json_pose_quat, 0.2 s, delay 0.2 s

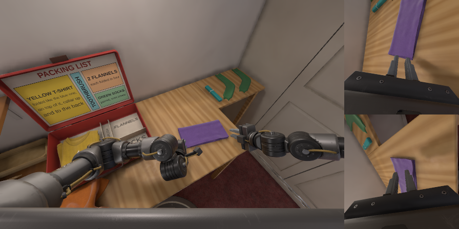R 479 -310 83, 64 27 -72, -69 -20 -70, 19. L 418 -57 73, 72 -25 -64, -69 -20 -69, 19. Base. Head 0 52. Camera 125 0 687, 62 0 -79, 0 -100 0
{"right": {"position": [0.479, -0.310, 0.083], "rotation": [0.322, -0.751, 0.542, -0.195], "gripper": 0.019}, "left": {"position": [0.418, -0.057, 0.073], "rotation": [0.164, -0.671, 0.610, -0.389], "gripper": 0.019}, "base": [0.000, 0.000, 0.000], "head": [0.002, 0.906]}

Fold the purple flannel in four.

{"right": {"position": [0.479, -0.310, 0.086]}, "left": {"position": [0.419, -0.057, 0.076], "rotation": [0.164, -0.670, 0.609, -0.391]}, "base": [0.000, 0.000, -0.001]}
